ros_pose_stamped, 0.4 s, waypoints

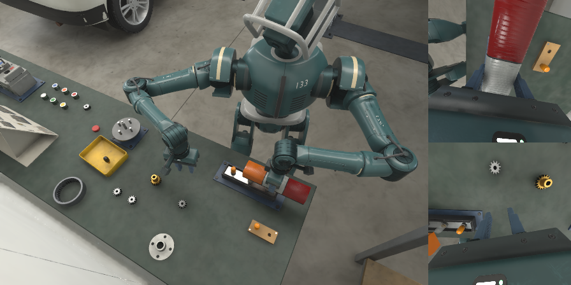R 379 -299 145, 1 1 -100, -5 -100 -1, 35. L 368 26 127, -2 0 -100, 95 -31 -2, 58. Base. Camera 767 -64 975, -52 -16 -84, -19 98 -6
right_pose: {position: {x: 0.3787, y: -0.2990, z: 0.1449}, orientation: {x: -1.000, y: 0.023, z: -0.003, w: 0.003}}
right_gripper: {position: 0.0349}
left_pose: {position: {x: 0.3682, y: 0.0257, z: 0.1274}, orientation: {x: -0.809, y: -0.588, z: 0.006, w: 0.006}}
left_gripper: {position: 0.0575}
base: {forward: 0.0000, left: 0.0000, turn_left: 0.000}

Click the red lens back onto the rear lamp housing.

right_pose: {position: {x: 0.3797, y: -0.3181, z: 0.1450}, orientation: {x: -1.000, y: 0.022, z: -0.003, w: 0.000}}
left_pose: {position: {x: 0.3420, y: -0.0561, z: 0.1136}, orientation: {x: -0.809, y: -0.587, z: 0.007, w: 0.003}}
left_gripper: {position: 0.0476}
base: {forward: -0.0001, left: 0.0000, turn_left: 0.000}
